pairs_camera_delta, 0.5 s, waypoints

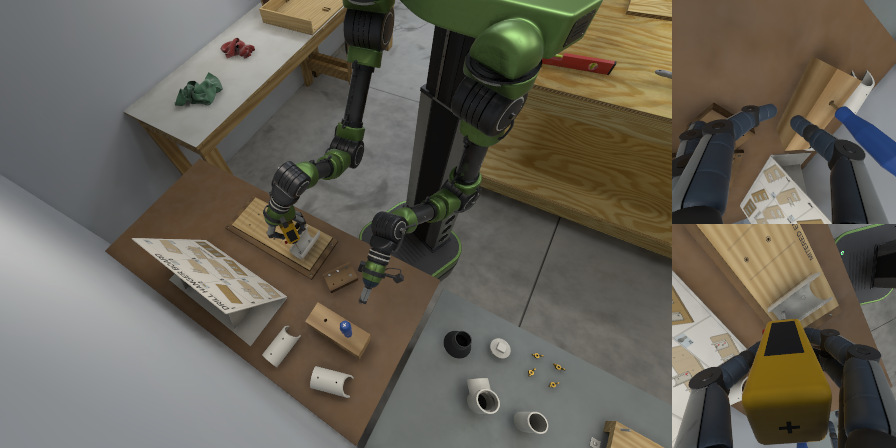R -147 27 1024, 13 50 86, 88 -45 13, 35, tips 0 -25 144, 12 27 146, -12 27 146. L 80 213 958, -20 73 66, -26 61 -75, 51, tips 0 16 146, 12 -16 147, -12 -89 139. Base. Camera 1907, -11 -50 -86

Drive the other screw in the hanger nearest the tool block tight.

R: position x=+1 y=+4 z=+9 rotation rx=+0.2 ry=+0.1 rz=+0.0 grip=-15 thumb thumb_x=+0 thumb_y=+32 thumb_z=-16 index index_x=+0 index_y=-29 index_z=-11 middle middle_x=+0 middle_y=-28 middle_z=-10 | L: position x=-1 y=+1 z=+0 rotation rx=+0.0 ry=+0.1 rz=+0.0 grip=+1 thumb thumb_x=+0 thumb_y=+1 thumb_z=+0 index index_x=+0 index_y=+0 index_z=+0 middle middle_x=+0 middle_y=+0 middle_z=+0 | base forward=+0 left=+0 turn_left=+0.0
